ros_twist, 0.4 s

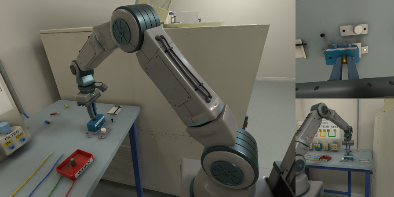R 577 -244 75, 0 0 -100, 5 100 0, 12. Base. Camera 184 312 453, 20 -88 -44, -98 -20 -5

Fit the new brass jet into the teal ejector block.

twist: {linear: {x: -0.008, y: 0.002, z: 0.000}, angular: {x: 0.00, y: 0.00, z: 0.00}}
gripper: {position: 0.000}
cmd_vel: {linear: {x: 0.000, y: 0.000}, angular: {z: 0.000}}
